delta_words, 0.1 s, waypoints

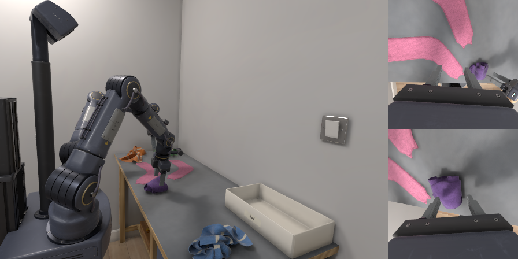R -156 396 1034, -15 95 27, 46 31 -83, 66. L -214 300 1294, 14 97 -21, 54 -26 -80, 55. Base. Camera 1231, 1 14 99, 100 -4 0

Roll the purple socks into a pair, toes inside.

R left 1 down 13 away 1 tipaway 0 L left 1 away 3 tipaway 0 B500500500
